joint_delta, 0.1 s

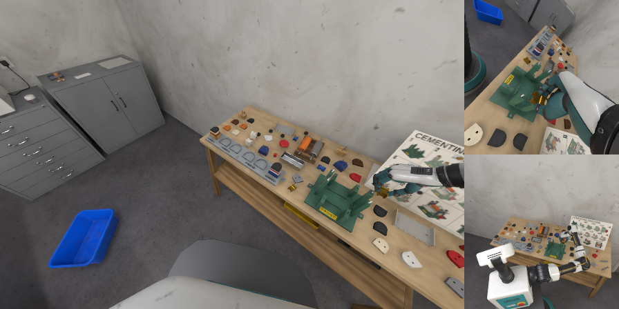R joints 18 63 90 94 -87 -57, 429 -464 189, 0 0 -100, 49 87 0, 17, tips 15 32 124, 21 64 125, 4 65 124, -12 60 122, -28 62 109. Torso joints 388. Base. Camera 75 8 687, 64 13 -76, 19 -98 -1

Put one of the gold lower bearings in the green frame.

R485484492485513484486t501517494i499488496m499494498r500500500l500501500
